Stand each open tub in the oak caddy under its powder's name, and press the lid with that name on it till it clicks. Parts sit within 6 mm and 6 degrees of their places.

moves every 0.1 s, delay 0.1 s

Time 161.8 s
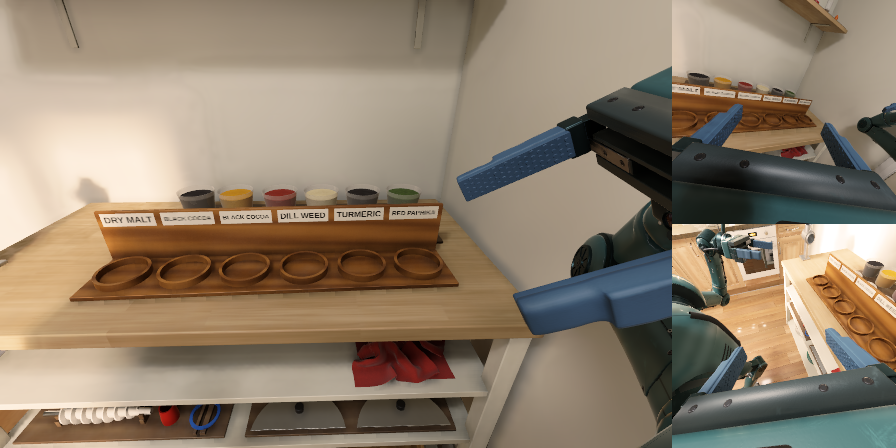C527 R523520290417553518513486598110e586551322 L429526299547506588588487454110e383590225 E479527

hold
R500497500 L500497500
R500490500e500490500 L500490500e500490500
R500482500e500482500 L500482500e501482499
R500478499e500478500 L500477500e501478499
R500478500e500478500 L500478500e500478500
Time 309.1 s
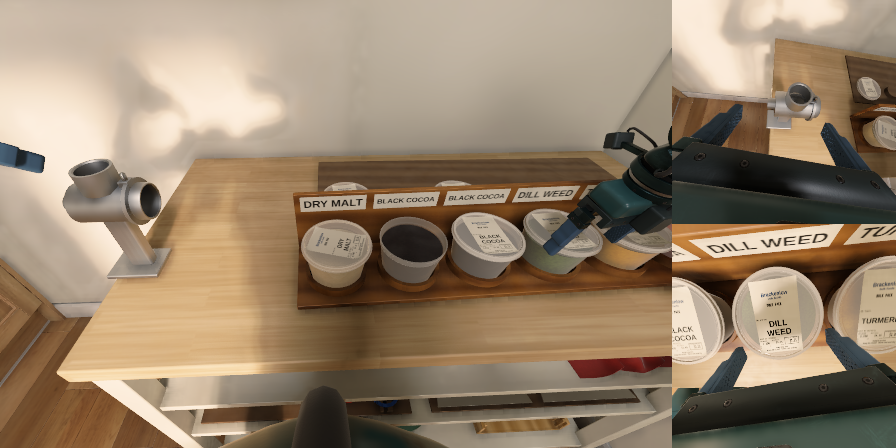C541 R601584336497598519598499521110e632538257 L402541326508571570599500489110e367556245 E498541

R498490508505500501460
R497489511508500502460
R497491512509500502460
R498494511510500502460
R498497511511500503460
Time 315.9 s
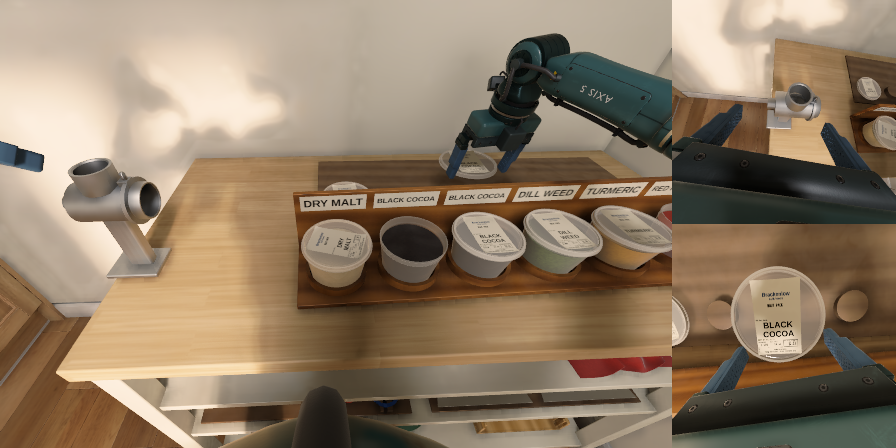C541 R572575381496598521598500518105e600533302 L402540326508571570599500489110e367556245 E498541

R476476467506499502500
R474486463507500502500
R472493461507500502500
R471497460507499502500
R471499460507499502500
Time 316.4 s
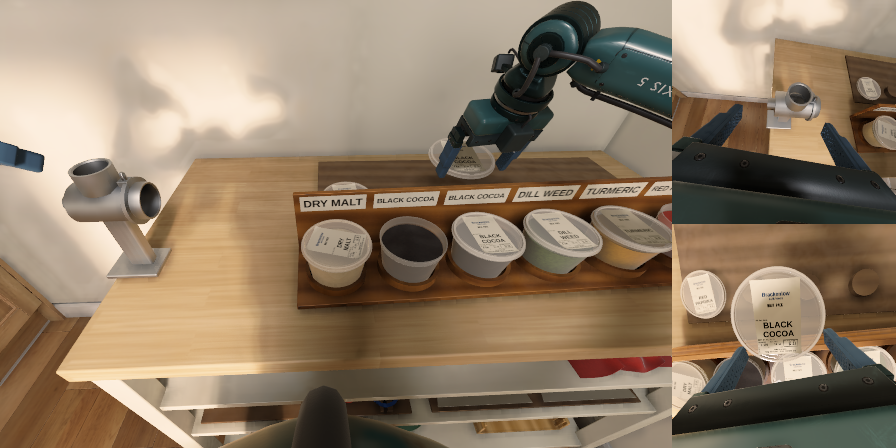C541 R558565362494594534598500519105e611529292 L402540326508571570599500489110e367556245 E498541

R471500460507499502500
R471500460507499502500
R471501460507499502500
R472506461507499502500
R474515464506499502500e498499502
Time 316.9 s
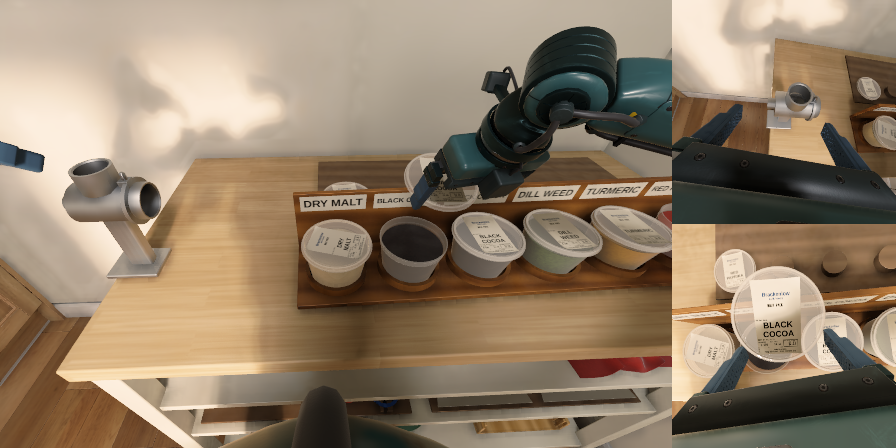C541 R543565340491588547598500520105e616529287 L402540326508571570599500489110e367556245 E498541

R479523474505499501500e496505506
R488526490e496511507
R494523500e498510505
R498512502e499504502
R499503501
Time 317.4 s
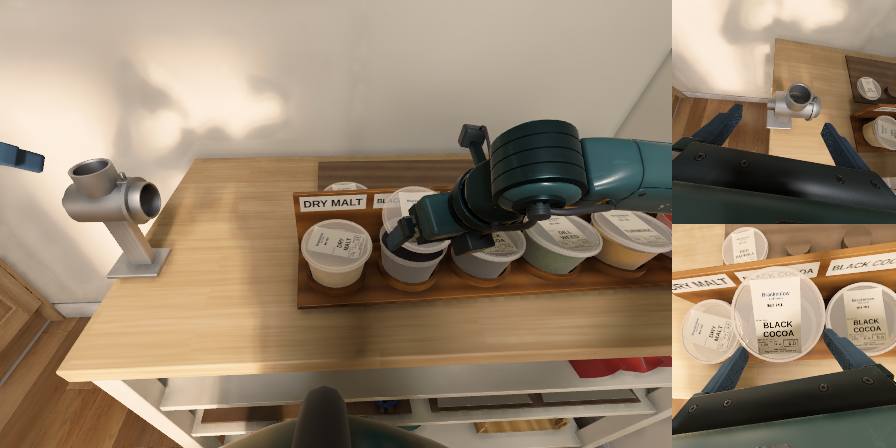C541 R535577332489585551598500521105e614532289 L402540326508571570599500489110e367556245 E498541

hold
hold
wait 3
R501503499497500500500
R501505498494500499500
R500507498492500498500
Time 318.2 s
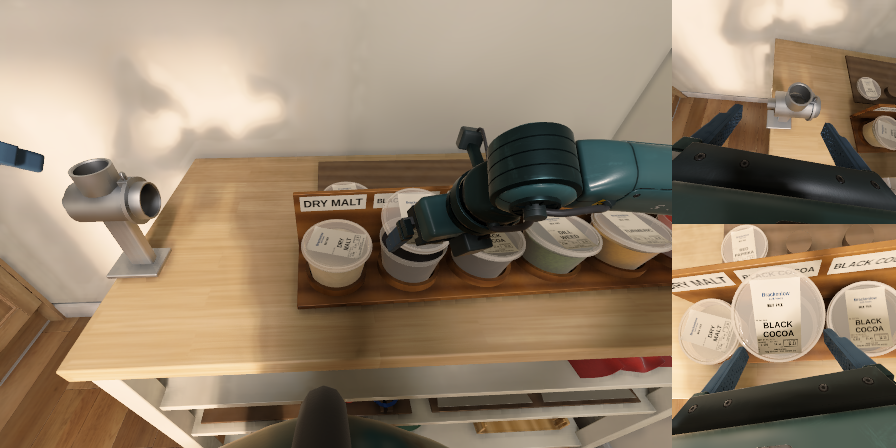C541 R535577332489586550598500521105e614533289 L402540326508571570599500489110e367556245 E498541

R500508498490500497500
R500509498490500498500
R501508499491500498500
R501507499493500498500
R500506499495500499500
